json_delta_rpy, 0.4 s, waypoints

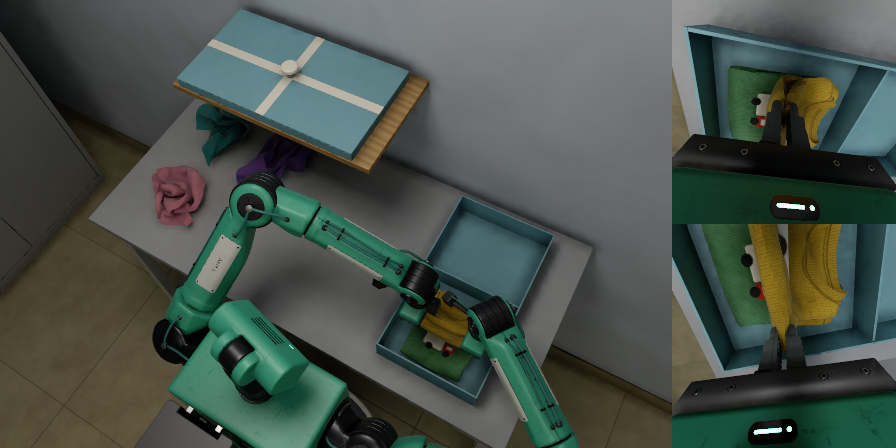R 407 -336 112, 10 9 -99, 100 1 10, 7. L 408 -202 110, 11 -4 -99, 99 2 11, 7. Base. Camera -96 -393 1452, 39 32 -86, 52 -85 -8

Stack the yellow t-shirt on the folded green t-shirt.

{"right": {"position": {"x": -22.5, "y": 0.1, "z": -24.5}, "rotation": {"roll": -0.2, "pitch": -0.8, "yaw": -0.1}, "grip": 0.04}, "left": {"position": {"x": -22.8, "y": 0.0, "z": -24.1}, "rotation": {"roll": 0.1, "pitch": -1.2, "yaw": -0.1}, "grip": 0.04}, "base": {"forward": 0.0, "left": 0.1, "turn_left": 0.0}}
